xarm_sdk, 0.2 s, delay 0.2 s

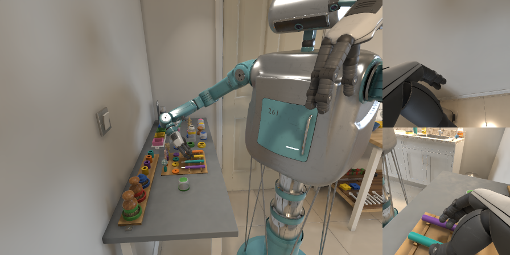R 263 -399 69, -48 32 -82, 56 83 0, 39, tips 15 20 124, 24 74 126, 6 74 126. L 396 231 492, 0 0 -100, -100 0 0, 96, tips 15 12 123, 21 -106 124, 4 -106 125. Base. Camera 751 355 570, -52 -77 -37, -82 57 -5
right.set_servo_cartesian([262.9, -398.9, 68.7, -179.7, -35.3, 145.9])
right.set_gripper_position(342)
right.move_thumb(15.0, 20.0, 124.3)
right.move_index(23.8, 73.5, 125.6)
right.move_middle(6.0, 73.8, 125.5)
left.set_servo_cartesian([396.2, 230.7, 491.6, 180.0, 0.0, -90.0])
left.set_gripper_position(850)
left.move_thumb(15.2, 12.0, 123.1)
left.move_index(21.2, -105.7, 124.2)
left.move_middle(4.1, -106.2, 125.3)
base.move(0.0, 0.0, 0.0)

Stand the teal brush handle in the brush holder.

right.set_servo_cartesian([254.3, -392.6, 29.9, -179.7, -35.4, 146.4])
right.set_gripper_position(212)
right.move_thumb(15.1, 26.9, 124.3)
right.move_index(23.8, 63.5, 125.6)
right.move_middle(6.0, 64.6, 125.6)
left.set_servo_cartesian([396.3, 230.7, 491.4, 180.0, 0.0, -90.0])
base.move(-0.1, 0.0, 0.0)
